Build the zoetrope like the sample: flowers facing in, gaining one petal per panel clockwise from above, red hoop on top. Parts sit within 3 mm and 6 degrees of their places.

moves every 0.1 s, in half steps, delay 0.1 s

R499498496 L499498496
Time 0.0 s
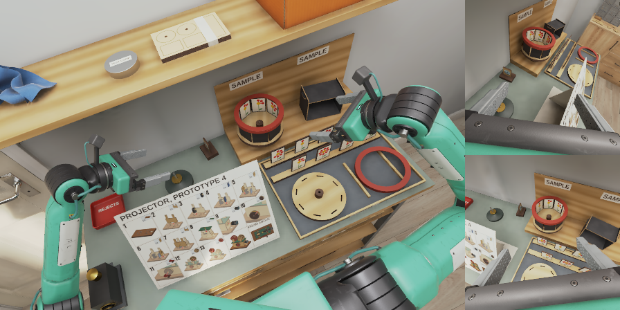C556 R536643367449566555563485576110e624675317 L426659351562556555570491429110e360696267

L507490479
L521480452
L533468428
L541462414
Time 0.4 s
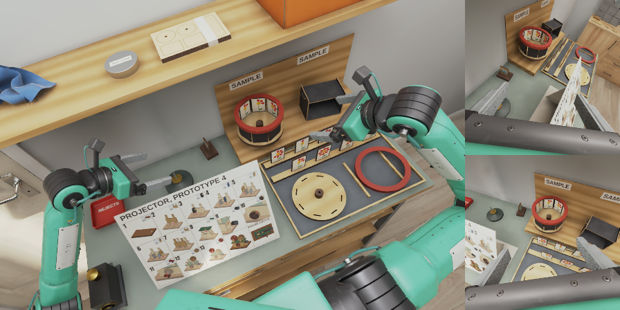C556 R536644367449566555563485576110e624676317 L429656345562556555570491430110e359696266

L540464419
L534470432e499486508
L521480454e504492510
L509490478
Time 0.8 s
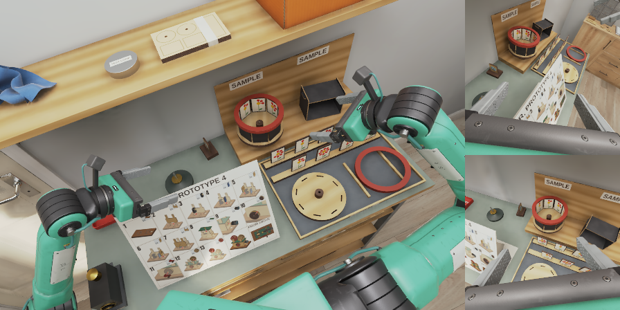C556 R536643367449566555563485576110e624676317 L437649329562556555571491430110e358692266

hold
hold
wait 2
L499498496
L499496494
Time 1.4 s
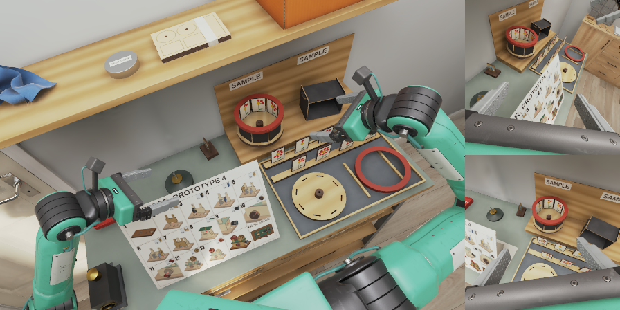C556 R536644367449566555563485576110e624675317 L437649328562556555570491430110e358692267

hold
hold
hold
R499494496 L499496496
R499486496e500486500 L499486496e500488500
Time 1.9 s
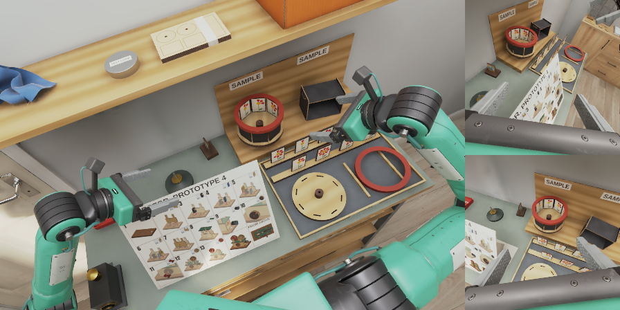C556 R536644367449566555563485576110e624675317 L437648328562556555570491430110e358692267

R499474496e500474500 L497474496e500476498
R499462496e500462500 L497462496e500464498
R497452496e502450500 L499454496e500456502
R498442498e504440501 L499444496e501448506
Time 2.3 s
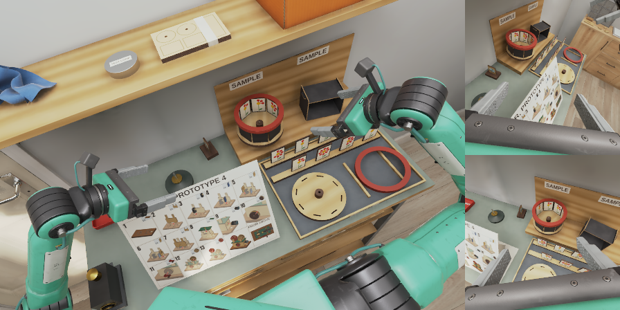C556 R536637367449566555563485576110e624671317 L437642328562556555570491430110e358687267

R499448496e502448500 L499450496e501452504
R499454496e500456500 L500456498e500458502
R499458496e500458500 L500458498e500460500
R500458498e500458500 L497458496e502460500
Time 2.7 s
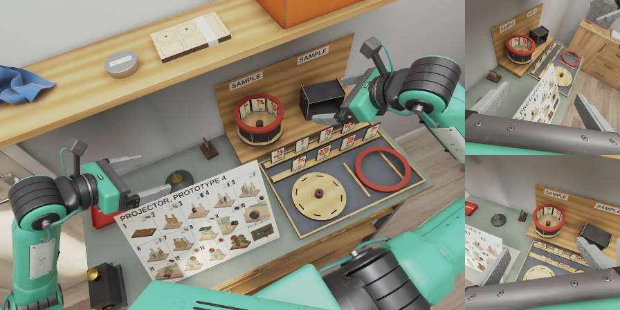C556 R536627367449566555563485576110e625660318 L437632328562556555570491430110e358677268

R499458496e500458498 L497458496e502460500
R499456496e500456500 L499456496e500458500
R499458496e500458500 L499460496e500460500
R497458496e502458500 L499460496e500462500
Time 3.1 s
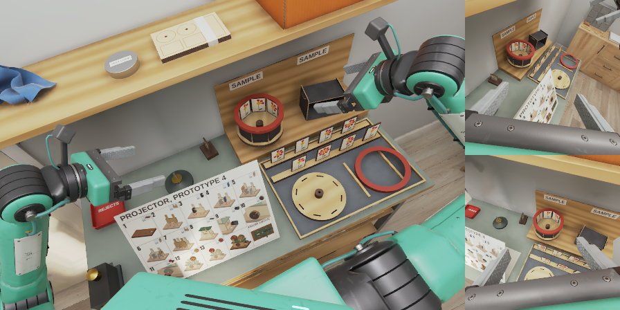C556 R536618367449566555563485576110e625651318 L437623328562556555570491430110e358668268

R497458496e502456500 L499458496e502462502
R499458496e500458500 L499458496e502460502
R499460496e500462500 L497460496e500462500
R499462496e500464500 L497464496e500464498
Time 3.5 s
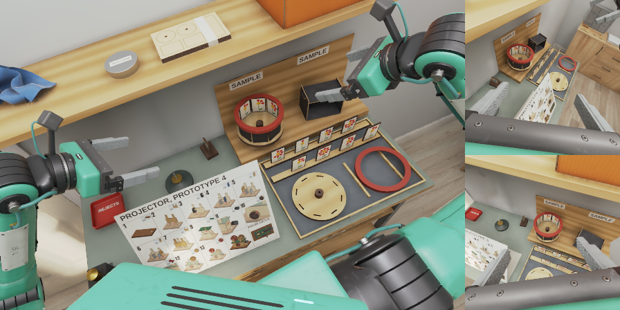C556 R536610367449566555563485576110e625642318 L437615328562556555570491430110e358659268

R499462496e500462498 L499464496e502466498
R499460496e500460498 L499462496e502462498
R499462496e498464498 L499462496e502464498
R499472496e498474498 L499472496e501472496
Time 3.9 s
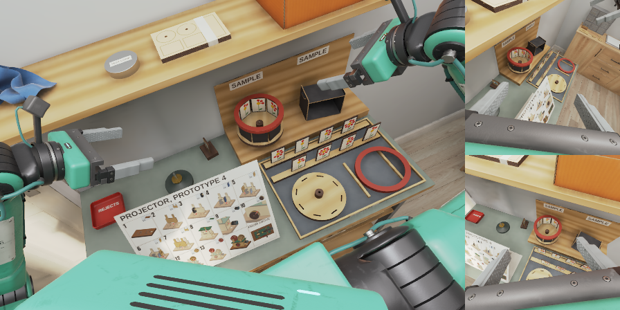C556 R536602367449566555563485576110e625635317 L437607328562556555570491430110e358652268

R497484496e498486498 L499484496e499486496
Le500496498
hold
hold
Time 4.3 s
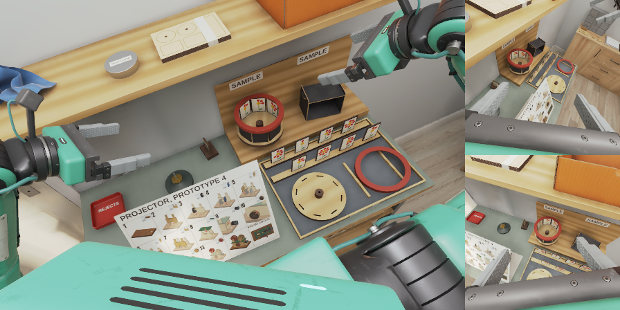C556 R536600367449566555563485576110e624632317 L437604328562556555570491430110e358648267

hold
hold
B499496499
R499498496 B498487497
L502498498 B496475494
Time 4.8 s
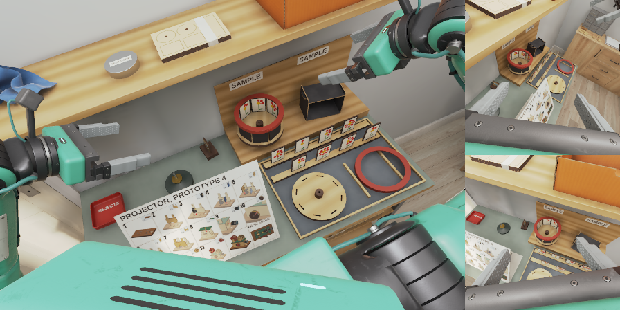C556 R536599367449566555563485576110e625631317 L438604328562556555570491429110e358648267

B494462491
B491452489
B490444487
B489440485
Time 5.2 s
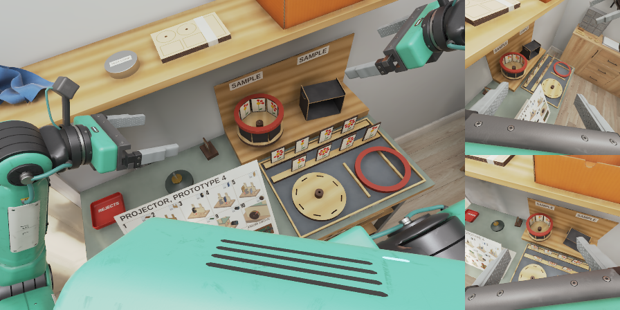C556 R553599370451566557565485574110e641632318 L453604333564556553569491428110e373648275

B489439485
B489441486
B490445487
B492452488
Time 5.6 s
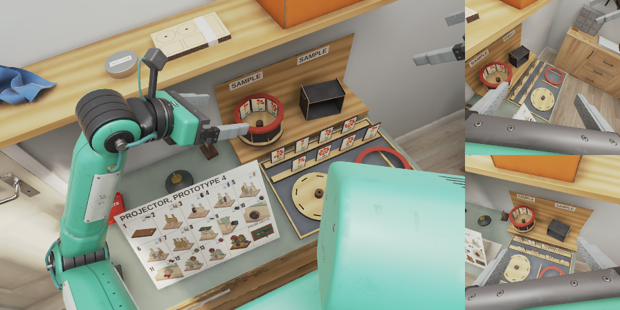C556 R585600375453566559568485572110e670632319 L485604343566556550565491425110e401648287

B493462490
B495473493
B498486497
hold
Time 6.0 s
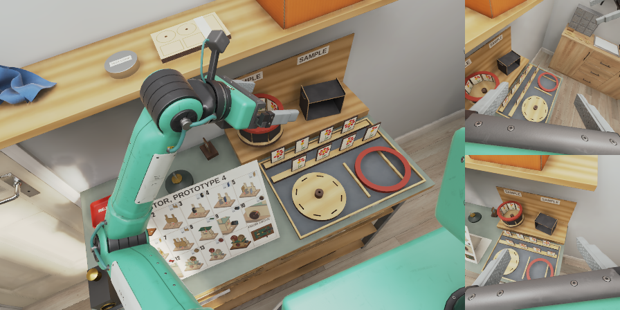C556 R607600377454566560570485570110e689631319 L505604348567556548563491423110e418648294

hold
hold
hold
hold
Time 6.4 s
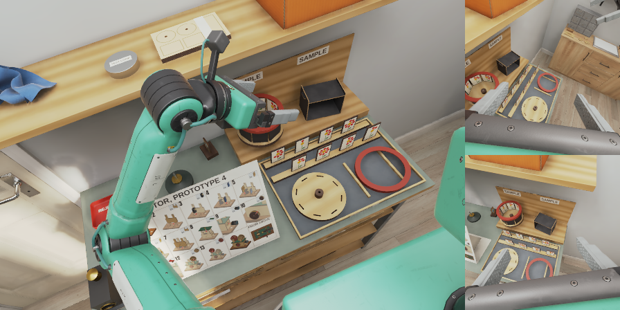C556 R605599377455566560570485570110e690631319 L504604348567556549563491423110e419648294

hold
hold
hold
hold
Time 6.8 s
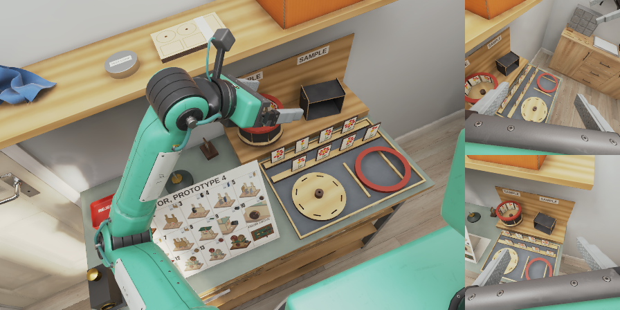C556 R607600377455566560570485570110e690632319 L506604348567556548563491423110e420648295

hold
E503501
E522508
E552518
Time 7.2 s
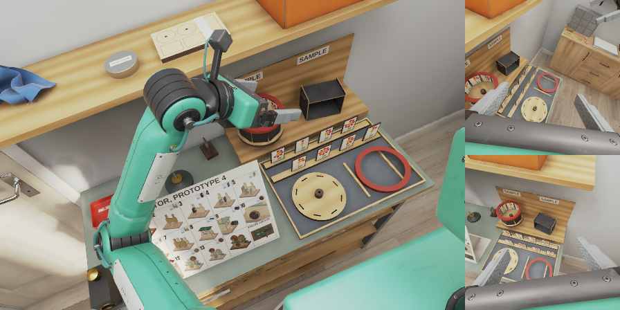C556 R607599377455566560570485570110e690632319 L505604348567556548563491423110e420648295

E581528
E596533
E589531
E561521
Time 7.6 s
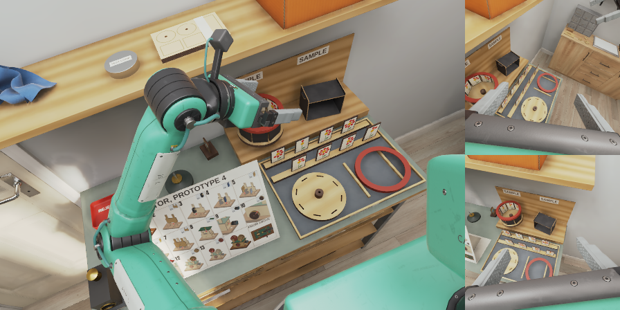C556 R607599377455566560570485570110e690631319 L505604348567556548563491423110e420648295

hold
hold
hold
hold
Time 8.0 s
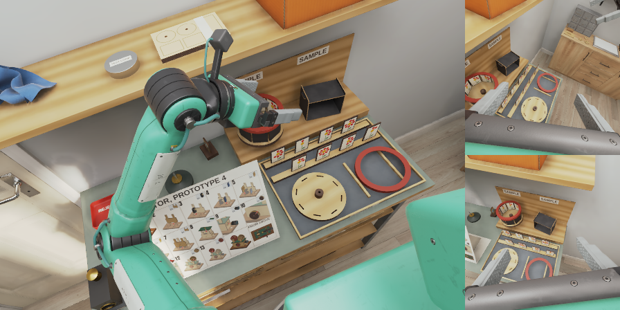C556 R607599377455566560570485570110e690631319 L505604348567556548563491423110e420648295

hold
hold
R487530501500498500500
R476562505500496500500
R467586509499490498500
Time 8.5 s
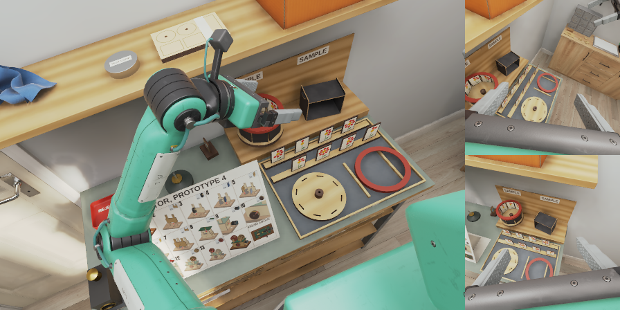C556 R605604378454566559569485570110e690633319 L505604348567556549563491423110e420648295

R461596507497482497500
R457600506495474497500
R455600506495468495500
R455598506495466495500
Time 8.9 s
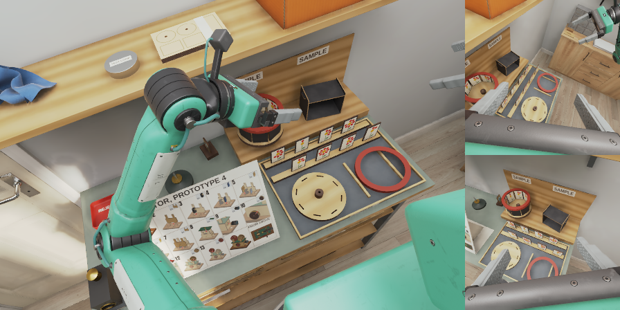C556 R597624380447569550558486580110e686647316 L505604348567556548563491423110e420648295

R455600506495464495460
R454598506495464495460
R451596507495464495460
R449594509495464495460
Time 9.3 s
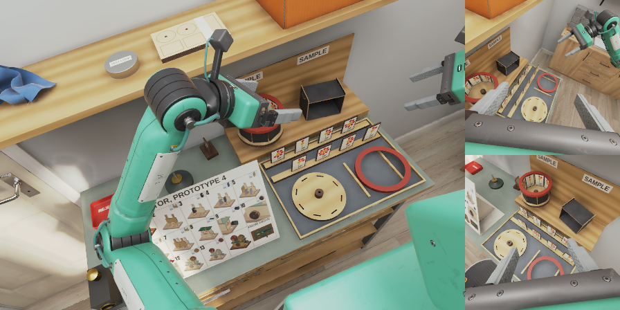C556 R588646382439573532534487593070e683654313 L505604348567556549563491423110e420648295

R449594509495462495464
R447592508495462495500
R446590510495464495500
R444590512493464494500e439548543
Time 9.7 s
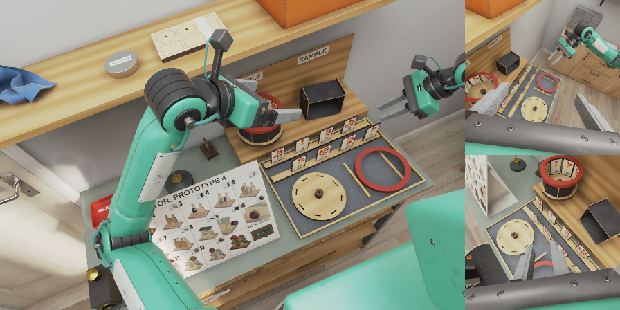C556 R577667384436576512507491599026e678657319 L505604348567556549563491423110e420648295

R442590511493464494500e428552545
R440586511495464495500e424548544
R442584511495464495500e422540543
R440584513495468497500e418536543
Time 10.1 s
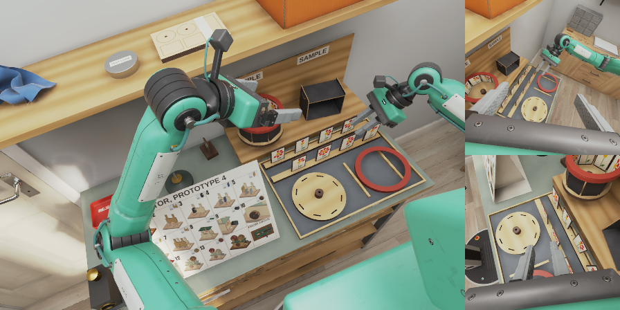C556 R566687388439579491481496598026e664667328 L505604348567556548563491423110e420648295

R439582515497472497500e419532541
R441574515499480498500e422528533
R445564516499486498500
R456550512
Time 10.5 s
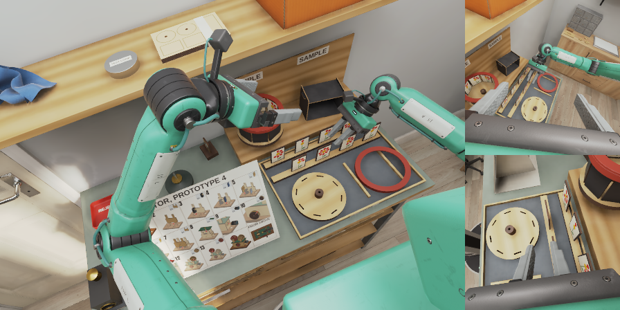C556 R554704391444580478463500593026e648674336 L505604348567556548563491423110e420648295

R467536509500498498500
R483518504
hold
hold
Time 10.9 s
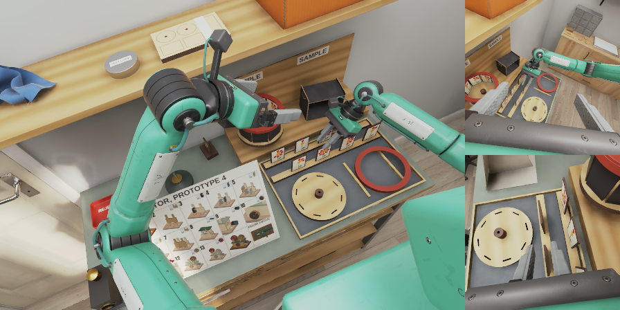C556 R548711393445580476461500592026e640676338 L505604348567556548563491423110e420648295

hold
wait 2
R501496496
hold
hold
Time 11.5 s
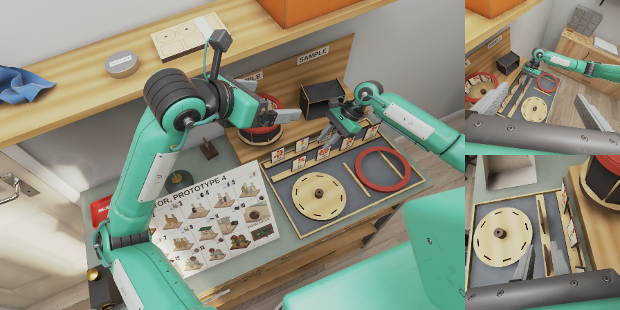C556 R548711393445580477461500592026e640676338 L505604348567556548563491423110e420648295

hold
R505522503
R511546507500502498500
R509554504
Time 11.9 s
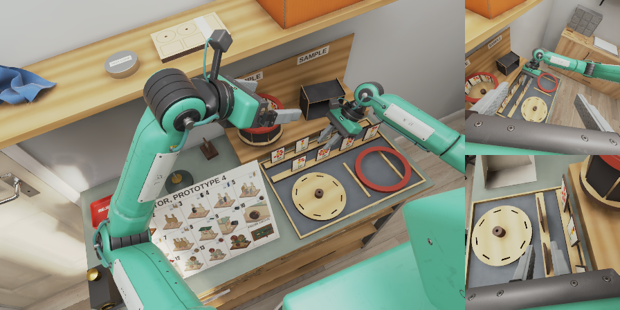C556 R549714394445580477461500592026e640676338 L505604348567556548563491423110e420648295

R502546500500502498500
R499530498
R500514498
hold
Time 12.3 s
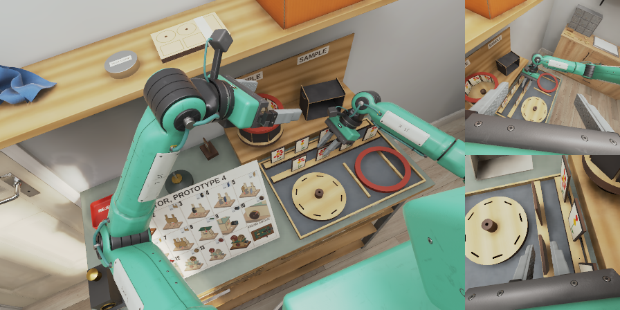C556 R550723395446581477462501592026e639678336 L505604348567556548563491423110e420648295

hold
R500498498502500500474
hold
R499496498500500500500
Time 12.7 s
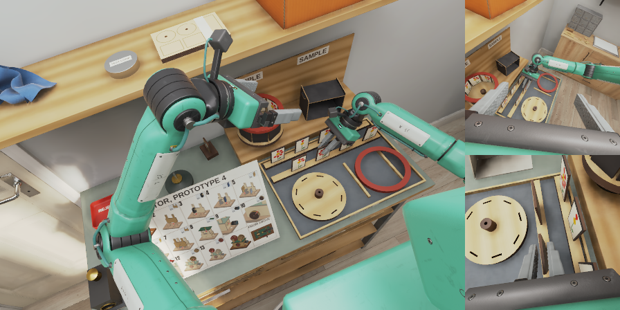C556 R550723395446581478462500592005e639678336 L505604348567556548563491423110e420648295

hold
hold
hold
R501478496
R497460493e499496506
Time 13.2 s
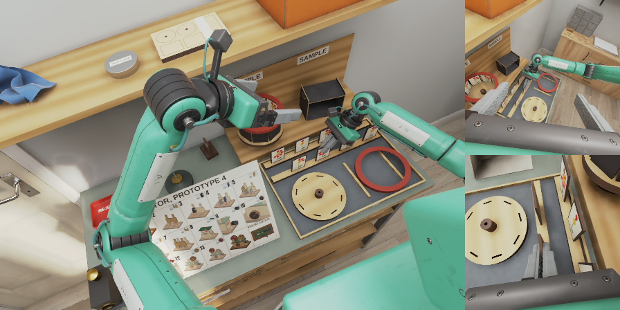C556 R550723395446581477462500592003e639678336 L505604348567556548563491423110e420648295

R480460479e493502503
R456476459e482512498
R437488442500494500500e472516498
R431494433500486500500e464518498
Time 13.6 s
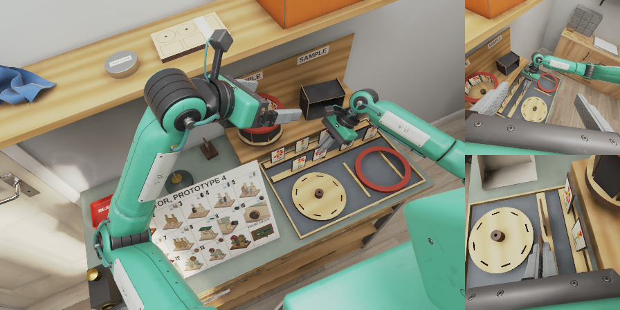C556 R544716389446581477462500592003e639679336 L505604348567556548563491423110e420648295

R439496436500478502500
R453500446499476504500
R474504455499484504500
R490508463500492502500
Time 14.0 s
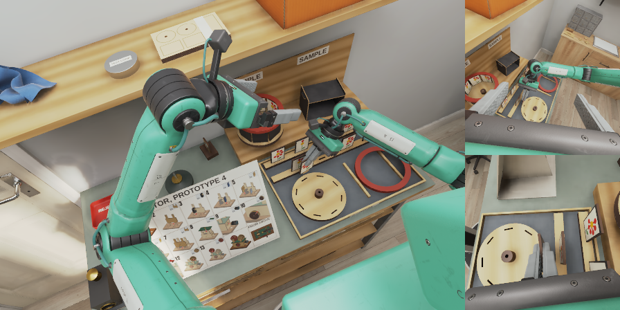C556 R532716377449580469448500586003e632682336 L505604348567556548563491423110e420648295

R499504477
hold
hold
hold
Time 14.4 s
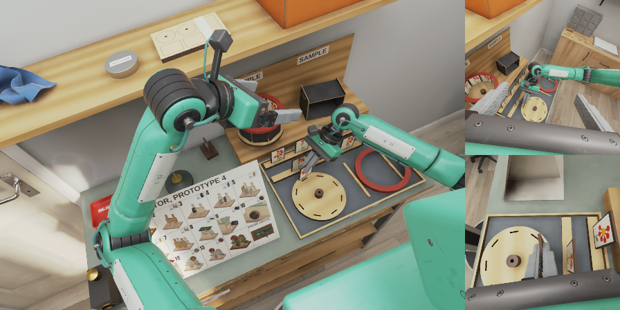C556 R531717373449580468447500585003e632683335 L505604348567556549563491423110e420648295

hold
R500500498
R501504496500500498500
R499508496
R499510498500500498500
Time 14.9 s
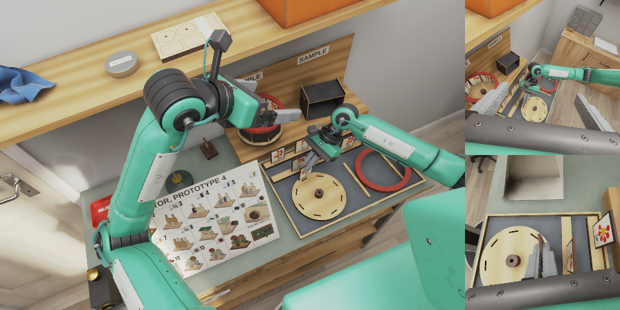C556 R531718373449580468447500585003e632683335 L505604348567556548563491423110e420648295

R499510498
R499510498
R500510498
R500510498
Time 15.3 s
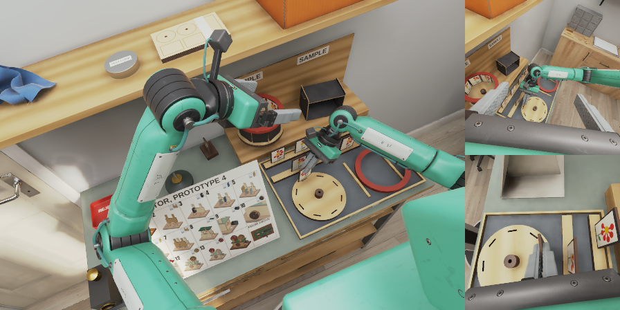C556 R531720373450580468447501585003e631683334 L505604348567556548563491423110e420648295

R500510498
R500508498
hold
hold
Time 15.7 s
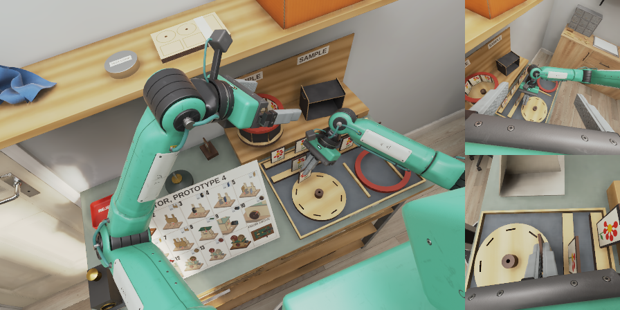C556 R531723373450580468447500585003e631684334 L505604348567556548563491423110e420648295

R500498498500500500519
hold
hold
hold
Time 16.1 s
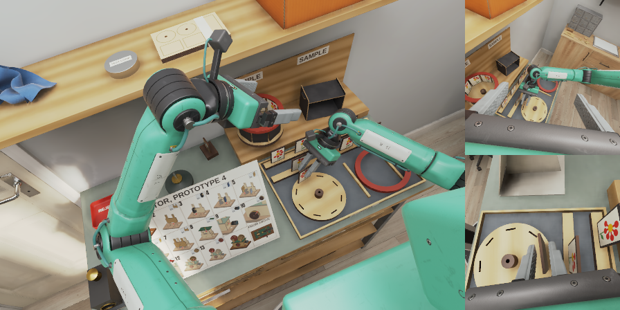C556 R531723373450580468447501585022e631684334 L505604348567556548563491423110e420648295

hold
R500478498
R502448499500500498504
R503440523500504500500
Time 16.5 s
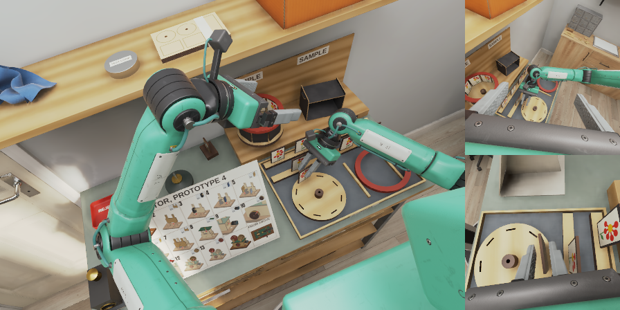C556 R531721373450580468447501585022e631683334 L505604348567556548563491423110e420648295

R502454554500508502500e483486527
R502476581499512504500e473488529
R501490593499516506500e469486528
R501496591499518504500e469484528
